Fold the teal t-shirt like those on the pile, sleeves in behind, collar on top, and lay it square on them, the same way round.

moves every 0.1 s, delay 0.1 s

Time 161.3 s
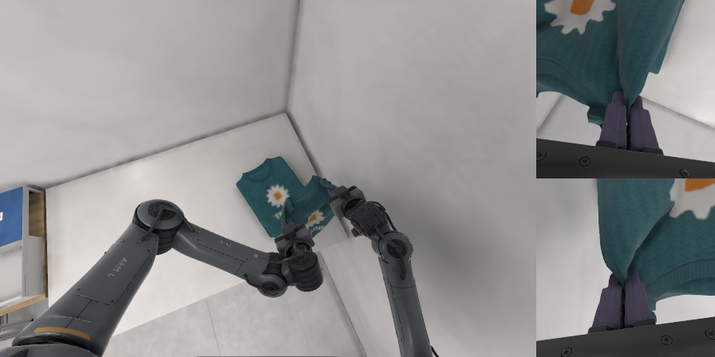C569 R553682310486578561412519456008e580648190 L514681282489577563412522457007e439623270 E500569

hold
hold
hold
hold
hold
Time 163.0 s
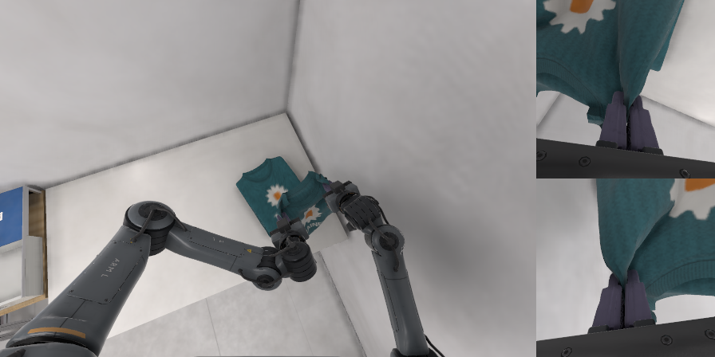C569 R550683316486578561412519456008e579649196 L510682288489577563412522458007e432624269 E500569

R491507513 L490507515
R492510513 L491510514
R491513513 L490514513501500500500
R492516511 L492517511
R493517510 L493518510
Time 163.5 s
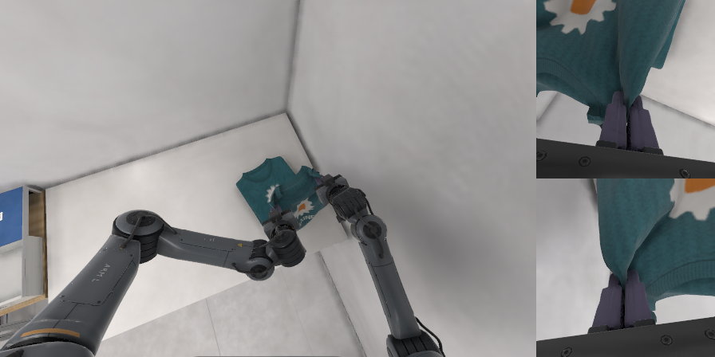C569 R545689322486578561412519456008e579650202 L505687295489577563412522459007e427627265 E500569

R494517508 L494517508
R495515507 L494515507
R496513506 L495513506
R497512505 L497511504
R498509503 L498509503
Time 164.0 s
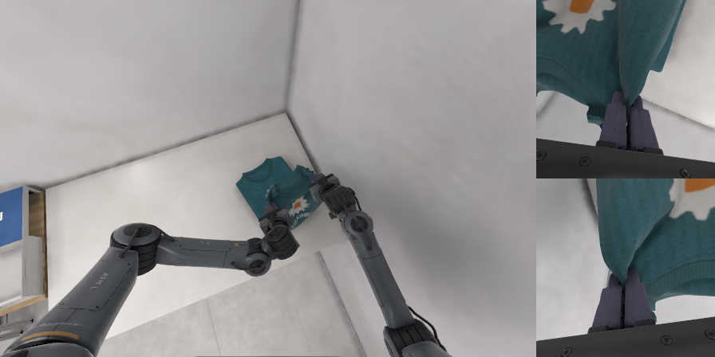C569 R542698326486578561412519456008e579650207 L502696299489577563412522459007e424632259 E500569

R498506502 L499507502
R499503501
hold
hold
hold
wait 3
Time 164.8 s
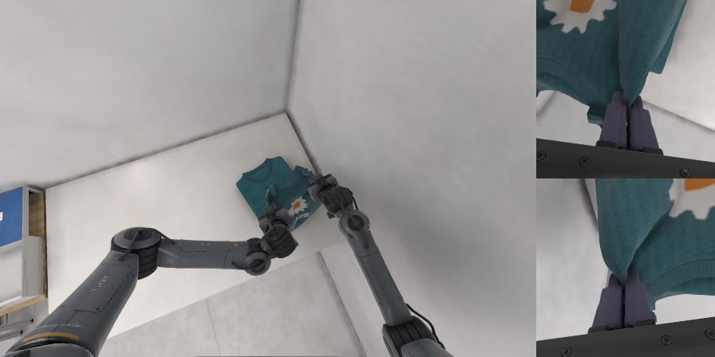C569 R542700327486578562412519456008e578650208 L502698300490577563412522459007e424634257 E500569

R499500500
hold
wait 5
R499502502 L498502502
R497504505 L496504505
R494505508 L493507508
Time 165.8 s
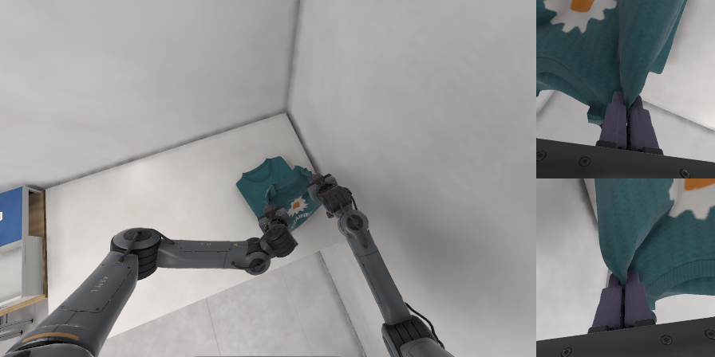C569 R541701328486578561412519456008e578650209 L501699301490577563412522459007e424635256 E500569

R493507510499499500500 L493509511499500499500
R492510512 L491511513
R491512513498499501500 L490513514
R490514514 L489514515
R490514515499499500500 L490515515499500499500
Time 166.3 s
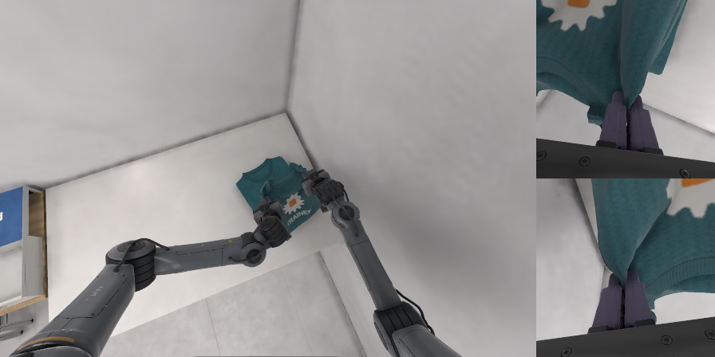C569 R537706334485579560412517455008e575650215 L497705307490577562412522458007e421638250 E500569

R490515513499499500500 L490515514
R491515513499499500500 L490515513
R492514511499499500500 L492514511
R493512510 L494512509499500499500
R496509507499500500500 L495509507
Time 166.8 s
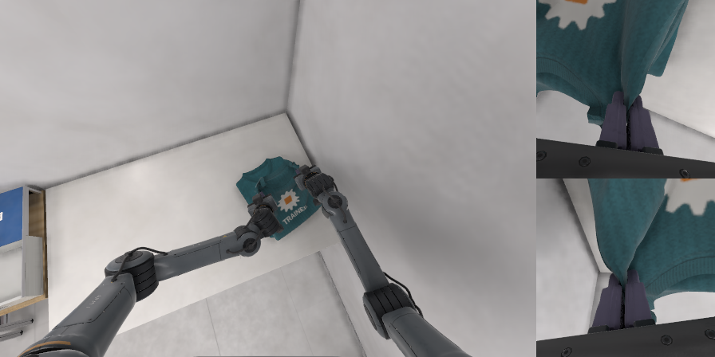C569 R532714341484580558413516453008e570649225 L492713314491578562412522458007e421641244 E500569

R497506505 L496506505
R498503502 L499503502
hold
R500500500
hold
hold
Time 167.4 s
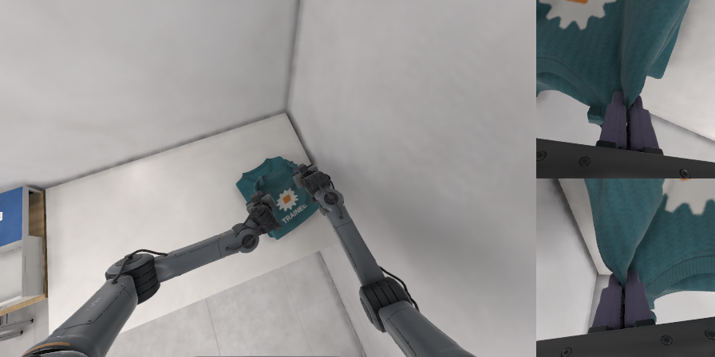C569 R530716343484580557413516453008e568648229 L490716316491579561412523458007e422642243 E500569

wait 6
R498500502 L497500502
R496501504 L495501505
R493501507499499500500 L492502507
R491501508 L491502508499500499500
R490503510499499500500 L490504510
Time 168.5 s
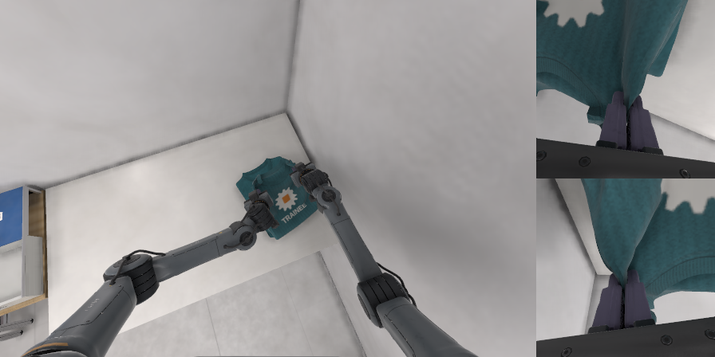C569 R528717346483581556413515452008e565647232 L487716319492579561412523458007e420642242 E500569

R489505510 L489506511
R491506511499500500500 L490507511
R492507511 L491508511499500500500
R493509509499499501500 L493509509
R495509507 L495510507
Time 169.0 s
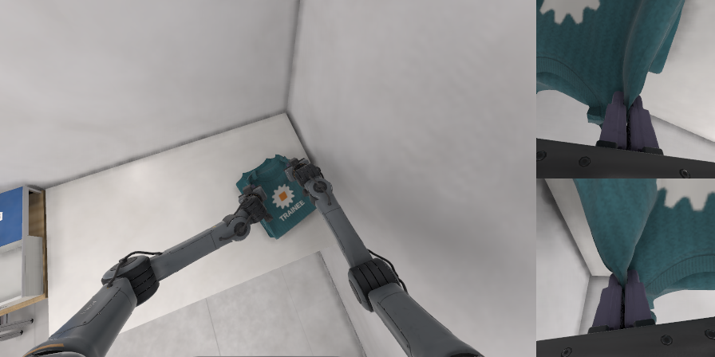C569 R523721351482582555414514451007e560644241 L482721325492580560412523458007e421643241 E500569

R497508505 L497508505
R498506504 L498505504
R499503502 L498503502
hold
L500500500
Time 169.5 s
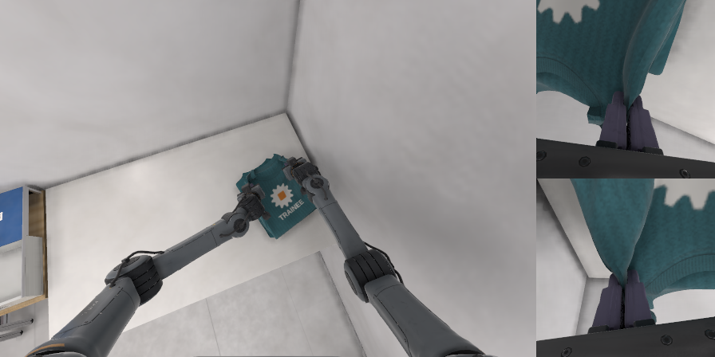C569 R522724353482582555414513451007e558643244 L481723326492580560412523458007e422643241 E500569

hold
hold
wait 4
R500499501e502507498 L500499500e495504502
Re503513496 Le493508502
Re503516495 Le493511501
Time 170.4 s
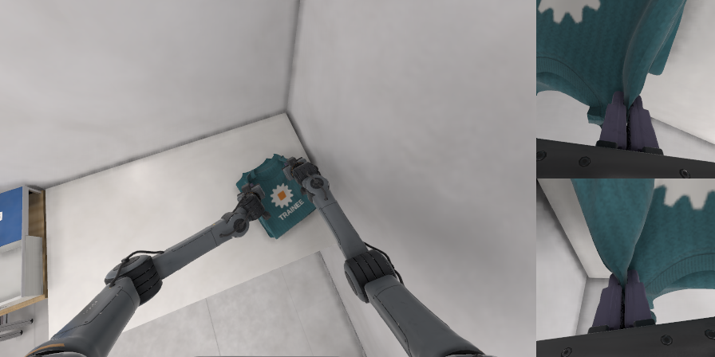C569 R522723353482582555414513451007e559643244 L481722326492580560412523458007e421642242 E500569

Re504517495 Le493512500
Re504519495 Le492514500
R500499500e503521494 Le492516500
Re503522495 Le492517501
Re503522496 Le493518501
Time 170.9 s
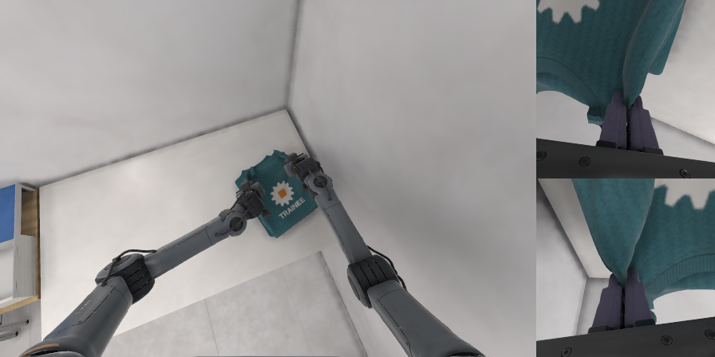C569 R522714353482582555414513451007e560644241 L481714326492580560412523458007e417641242 E500569

Re502522497 Le493518500
Re502521497 Le494518501
Re501521498 Le494518501
Re501520498 Le495517501
Re500518499 Le496516501
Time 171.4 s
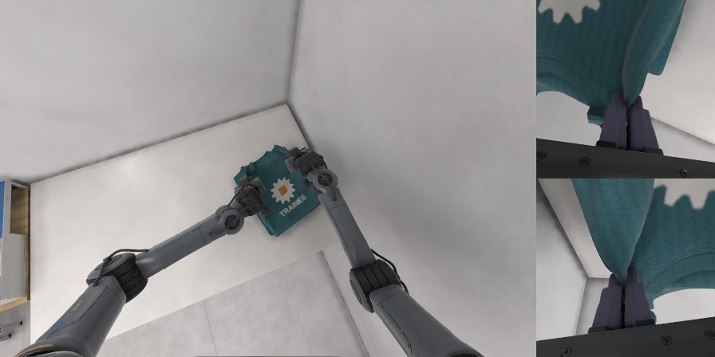C569 R522702353482582555414513451007e562646238 L481702326492580560412523458007e413641243 E500569

R500501501e500515499 Le497513501
Re500512500 Le497511501
hold
R500500500e500506500 L499501501e499505500
Le499504500
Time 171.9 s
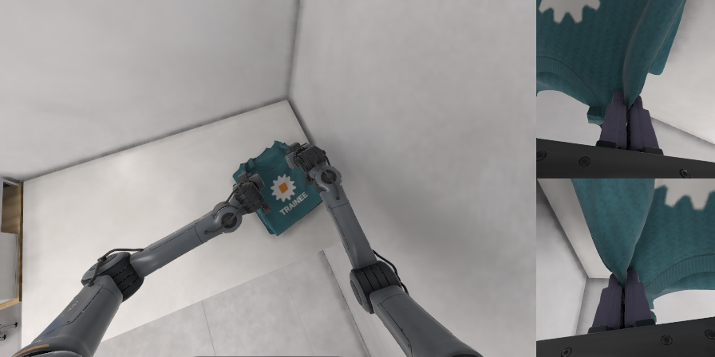C569 R522696353482582554414513451007e562645238 L481695326492580560412523458007e412639243 E500569

hold
hold
hold
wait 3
R500499500
Re499505500 L500499500e499505500
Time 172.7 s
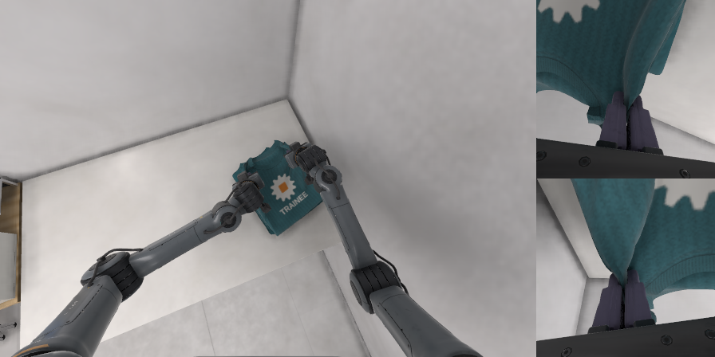C569 R522695353482582555414513451007e562646238 L481694327492580560412523458007e412639243 E500569

Re499510500 Le498509500
Re499513500 Le498512501
Re498515500 L500499500e498514501
Re498518501 Le498516501
Re497519501 Le498518501
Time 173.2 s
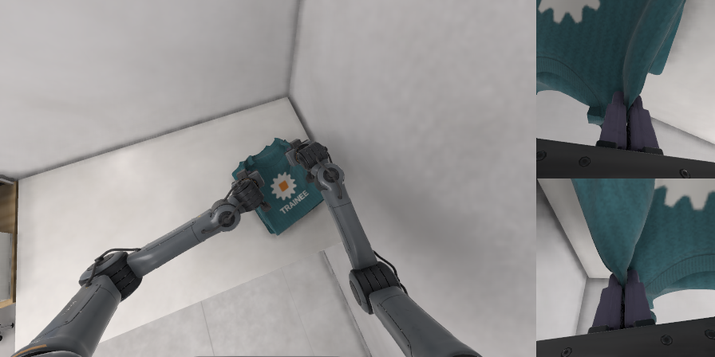C569 R522689353482582555414513451007e561646238 L481689326492580560412523458007e411639243 E500569

Re496519502 Le499519501
Re496519502 Le499519501
Re496519502 Le500519502
Re495518502 Le500518502
Re495516502 L500500500e501516501
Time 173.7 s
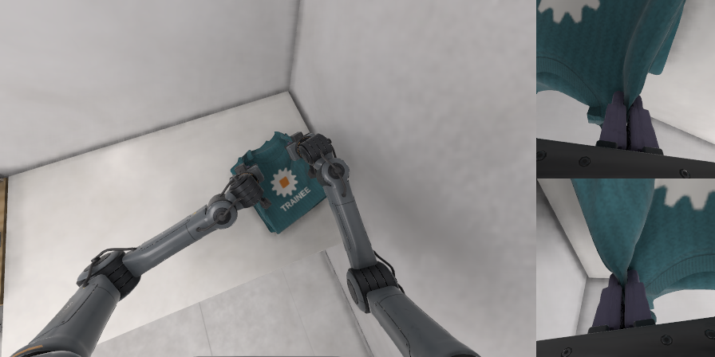C569 R522679353482582555414513451007e560645238 L481678326492580560412523458007e410638244 E500569

Re496513503 Le501514501
R500501500e497510502 L500501500e501511501
Re497507501 Le501507501
hold
hold
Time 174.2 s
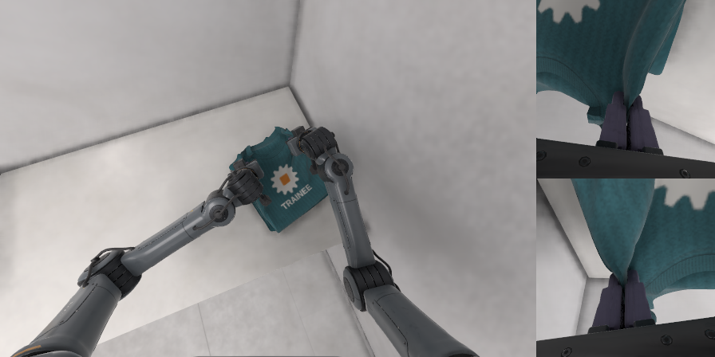C569 R522671353482582555414513451007e557645239 L481671326492580560412523458007e411638244 E500569

hold
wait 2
R500501501499499500500 L497501502
R499502502 L495502505
R498502503499499501500 L494503507499499499500
R497503503498499501500 L494503508
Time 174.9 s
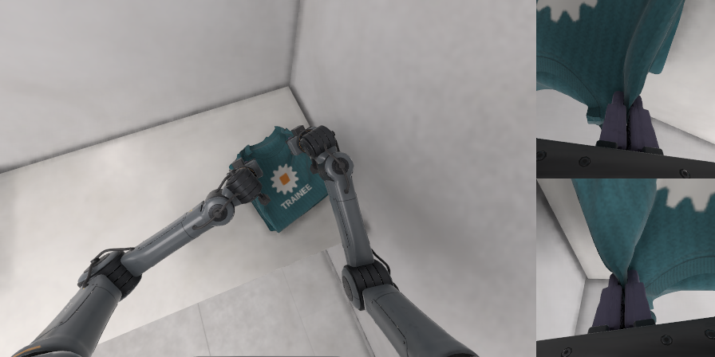C569 R521672353481582553414513450007e556645240 L480672328492580560412523458007e412639243 E500569

R496505505498499501500 L494506508499500499500
R495508507498498501500 L493508510
R495511509497498501500 L494512509499499500500
R494514510497498502500 L494515509499499500500
R493516511498498502500 L494517510499500500500
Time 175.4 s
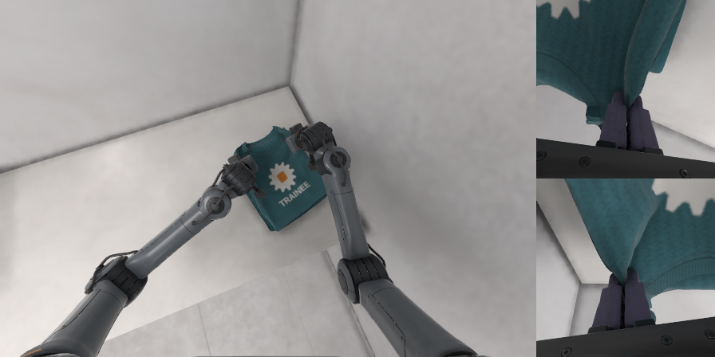C569 R519676356478584549415509448007e554643244 L477676332493581558413523457007e414641241 E500569

R493519510497498502500 L494520509499500500500
R494520510497498502500 L495520508498499499500
R495519510497498502500 L495519507
R495518508497498502500 L496519506498500499500
R495517507496498502500 L496518506
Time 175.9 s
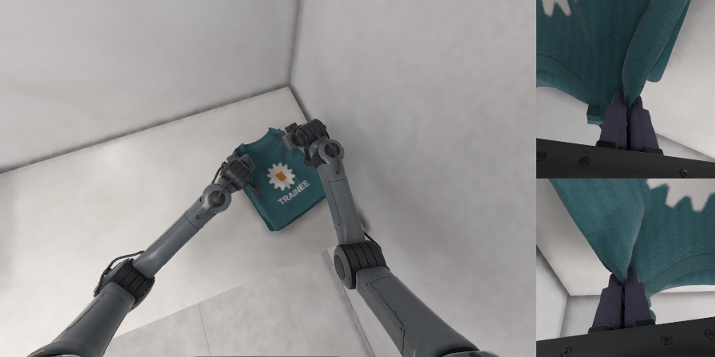C569 R516686362473586544417502444007e551638251 L474686337493583556413522456007e417643239 E500569

R497516506496498502500 L497516506498499500500
R497515505497498501500 L497515505498499500500
R498513504497498501500 L498513504499500499500
R498511503497498501500 L498512502499500499500
R498509503498498501500 L499509502
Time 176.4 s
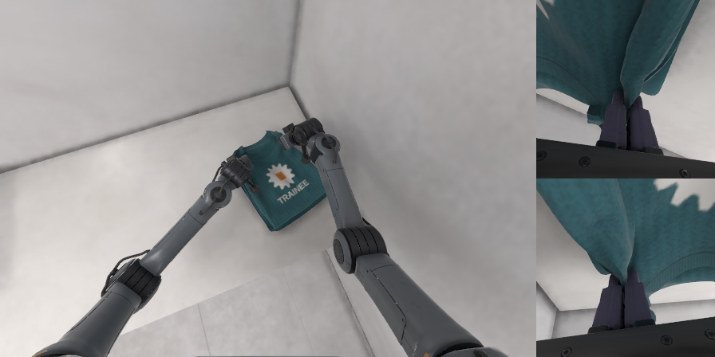C569 R514695366469588536419496441007e550631260 L472696340494585553414522455007e422644239 E500569

R499507502499499501500 L499507501499499500500
R499504500499500501500 L499504500
hold
hold
hold
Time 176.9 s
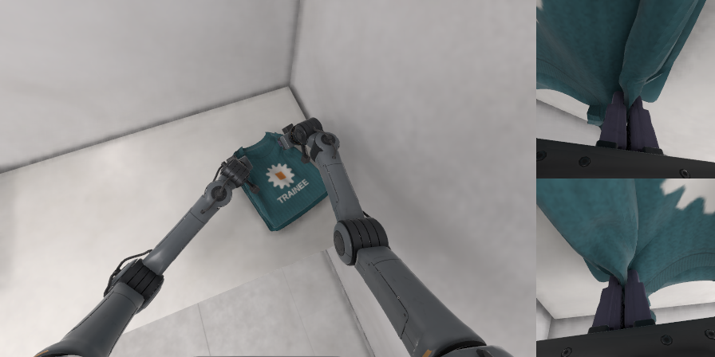C569 R513698366467588534420493440007e550629262 L472698340494585552414521454007e422644239 E500569

hold
R500503501498500499500 L499503500496499500500
R500507501496500497500 L498506499492498501500
R500508501495500496500 L499508500491497502500
R500509498495500496500 L499509499492497502500
R499509498495500497500 L500509498492497501500
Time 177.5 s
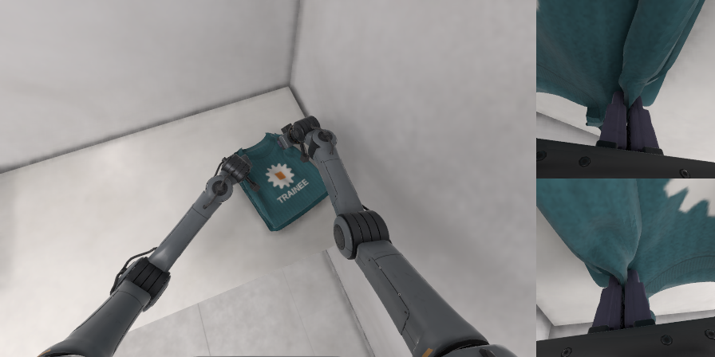C569 R513701366471591529420493441007e549624267 L471701340491590542415515449007e429644241 E500569

R499508498495500497500 L499508498492497500500
R500505499 L500505499495499501500
R500505498499500499515 L499503498498500502513
R502505499500500499513 L496503496499499502500
R505504502501501499528 L494503496498499502529
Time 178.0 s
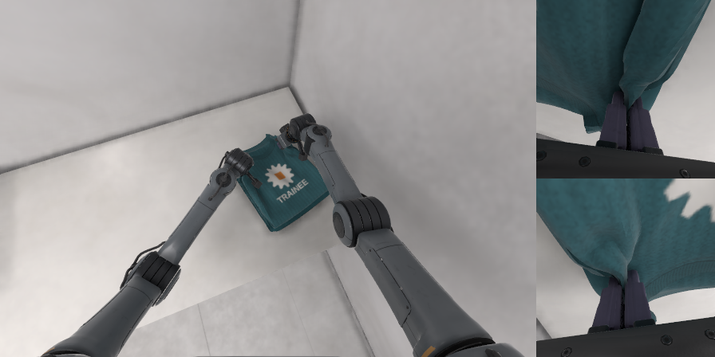C569 R513703366475594524419494441007e548619272 L471703340488593533416509446007e432643243 E500569

R507503503501501498500 L493503494498499502500
R508502504501501498534 L493501494499499502530
R508502504501501498500 L493501494499499502500
R510501505502501498540 L494501495499499502518
R509501505502501498536 L493501495499499502500
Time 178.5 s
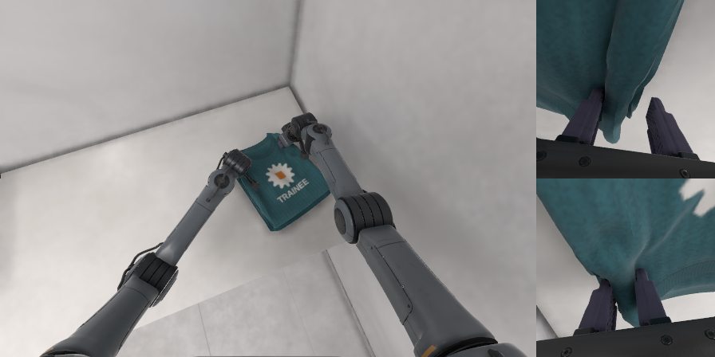C569 R517703369478594526418497442039e549617273 L467703337484594531417504444058e430644242 E500569

R507502504501500498534 L492501494499499502514
R506501503 L492501494498499502500
R504501502 L494501495498500502500
R503502501 L496502496
hold
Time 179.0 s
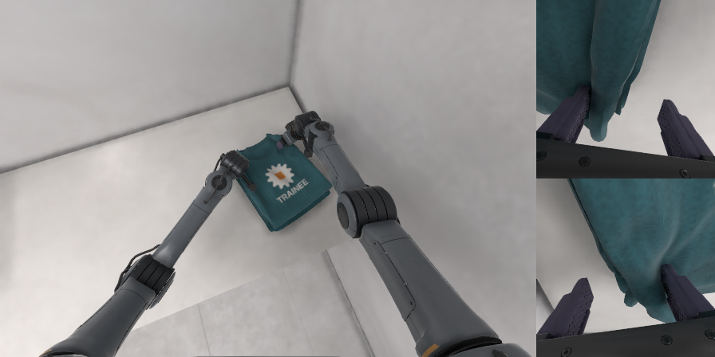C569 R520703371480594527418499442081e549614276 L464703335481594528418501443080e429644241 E500569

hold
hold
hold
hold
R503500501501501500500 L497500497501500501500
R505499502502501501500 L495499495502500502500
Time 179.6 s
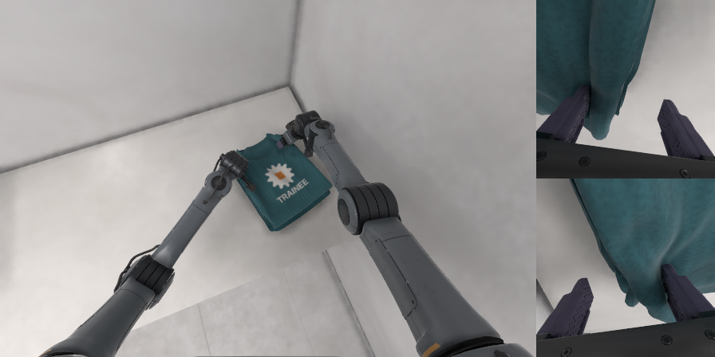C569 R520703371479594527418499442081e549613276 L464703335481594529418501443080e428644241 E500569

R507499503503500501500 L494499494502500503500
R508498504504500502500 L494497495503500503500
R509495505506501501500 L494495495503500503500
R508493502506501499500 L495493494503500503500
R506489499506501498500 L498489493503500502500
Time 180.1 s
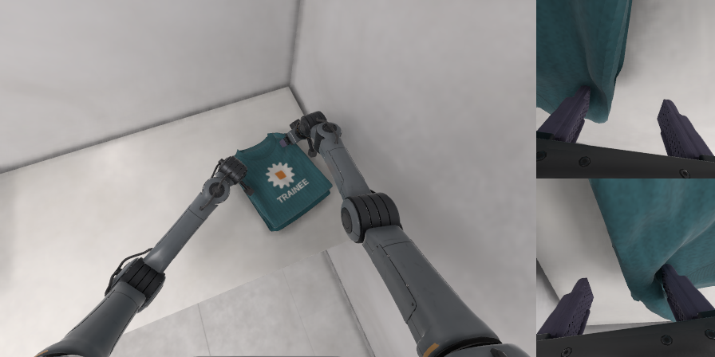C569 R524702373478592533418500443081e553619272 L461702332477592533418500443080e423644240 E500569

R506485498505502498500 L500485494502500501500
R503484495503502499500 L501484494501500500500
R501484494502501499500 L500484494501500500500
R501484492502501498500 L499483492501500499500
R501482489502501498500 L499482490501501498500
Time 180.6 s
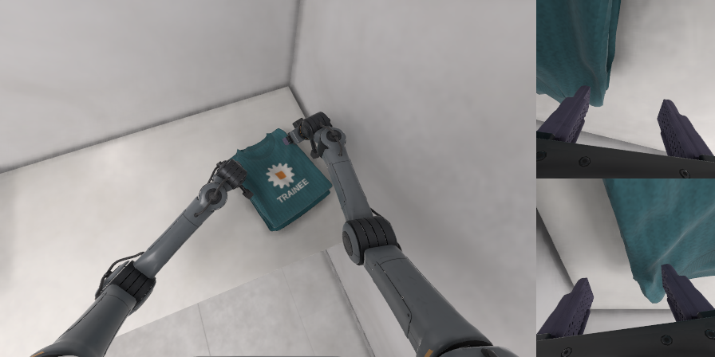C569 R526694371481590540416507446080e555630262 L461694329476590537418501443080e417643238 E500569

R501482486502501498500 L499482487501501498500
R501482485502502498500 L499482486501501499500
R501484483502502499500 L498483484501501499500
R501485480502501499500 L497485482500501498500
R502486477 L497486480
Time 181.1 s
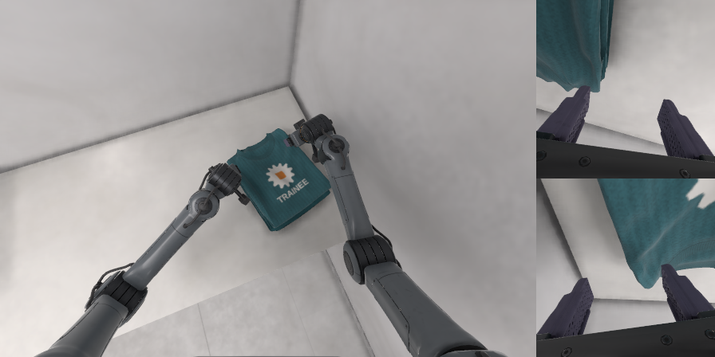C569 R527683362486588545415512449080e558640249 L460683321480590539417505445080e412645229 E500569

R503486476501500499500 L497486479499500499500
R502486475501501499500 L496486478499500499500
R502487473501501499500 L496487477499500499500
R502489472 L496488477499500499500
R503490472501501499500 L496490477499500499500
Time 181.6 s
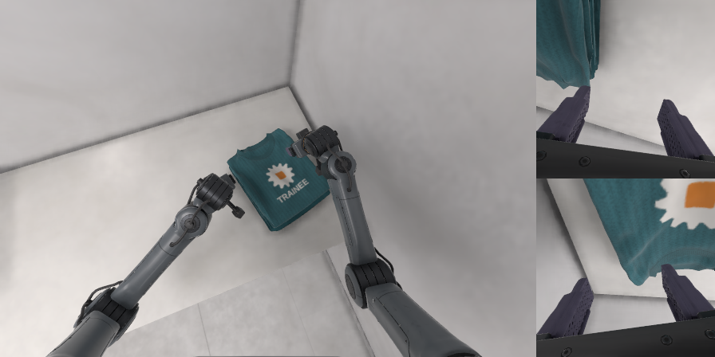C569 R528676349488587547415515450080e559645239 L458676310482591538416507445080e409645223 E500569

R502492473 L496492477499500499500
R502494473 L496494478499500499500
R502495475500500499500 L495495480499500499500
R503497477501500499500 L496497481499500499500
R503499479 L497499483499500499500e495500484
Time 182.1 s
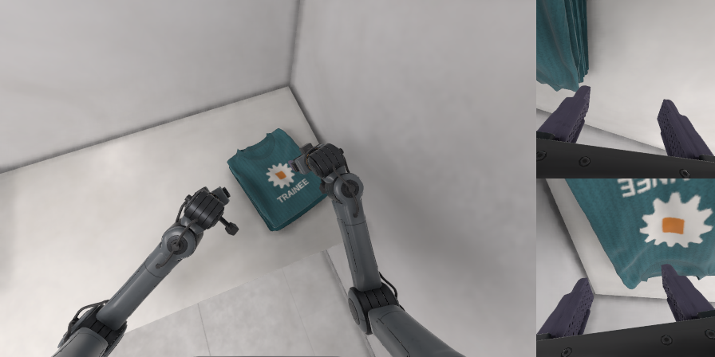C569 R529671334489587548414517451080e561649226 L456671297485592537416508446080e404645214 E500569

R501500482500501500500 L497500485
R500500490 L498499491
hold
hold
R500500500
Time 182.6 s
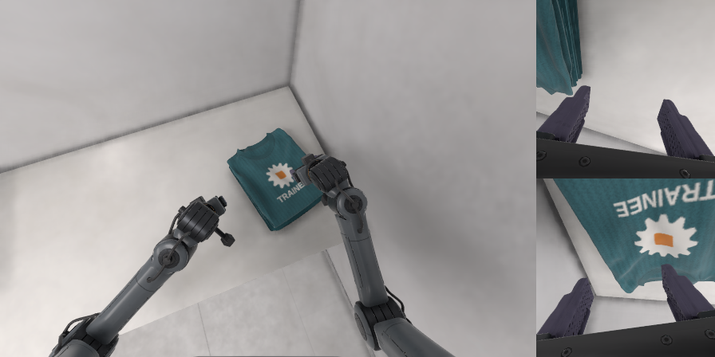C569 R530671327490587549414518452080e564651219 L454671291485592536417508446080e402644209 E500569

L500501500
hold
hold
hold
hold
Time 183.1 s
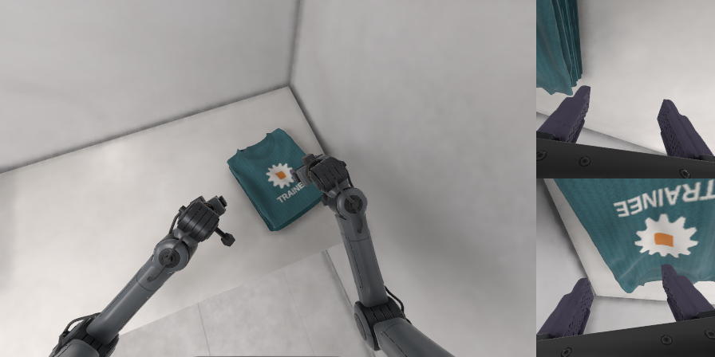C569 R530671327490587549414517452080e564651219 L454671291485592536417508445080e402644209 E500569

hold
hold
hold
hold
hold
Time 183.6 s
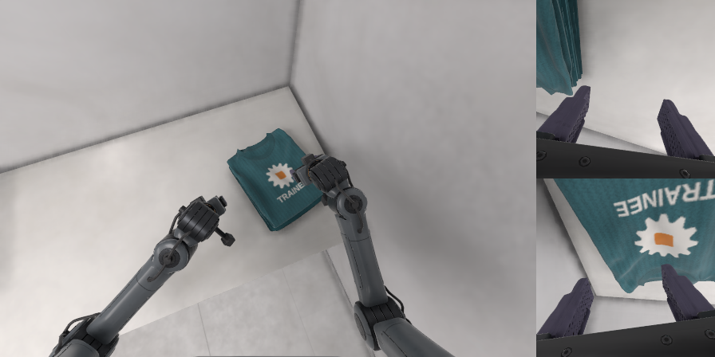C569 R530671327490587549414517452080e564651219 L454671291485592536417508445080e402644209 E500569

done
